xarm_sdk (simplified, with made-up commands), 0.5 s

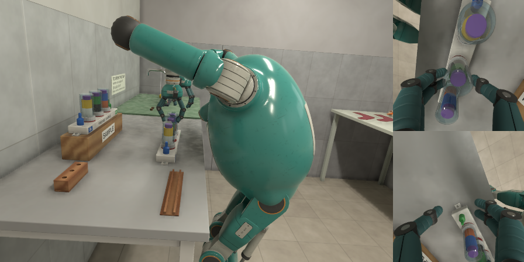R 362 -280 152, 0 0 -100, -99 15 0, 60, tips 0 -39 145, 12 38 147, -12 38 147. L 328 -34 130, 0 0 -100, 88 47 0, 42, tips 0 30 145, 12 -29 146, -12 -29 147. Base. Camera -35 958 386, 23 -93 -28, -96 -26 7
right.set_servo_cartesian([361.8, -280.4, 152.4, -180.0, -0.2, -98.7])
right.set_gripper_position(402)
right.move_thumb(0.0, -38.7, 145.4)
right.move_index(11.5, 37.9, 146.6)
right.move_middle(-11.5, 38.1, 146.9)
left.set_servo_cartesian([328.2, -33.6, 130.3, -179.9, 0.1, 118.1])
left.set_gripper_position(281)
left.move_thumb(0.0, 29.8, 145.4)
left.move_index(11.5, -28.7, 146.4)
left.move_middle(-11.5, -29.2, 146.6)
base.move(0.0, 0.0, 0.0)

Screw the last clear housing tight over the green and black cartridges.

right.set_servo_cartesian([361.7, -280.5, 152.4, -180.0, -0.2, -98.7])
right.set_gripper_position(407)
right.move_thumb(0.0, -38.2, 145.5)
right.move_index(11.5, 37.6, 146.7)
right.move_middle(-11.5, 38.7, 147.0)
left.set_servo_cartesian([327.6, -35.3, 127.9, -180.2, 0.2, 59.3])
left.set_gripper_position(181)
left.move_thumb(0.0, 11.8, 140.4)
left.move_index(11.5, -14.5, 143.1)
left.move_middle(-11.5, -14.9, 143.3)
base.move(0.0, -0.1, 0.0)
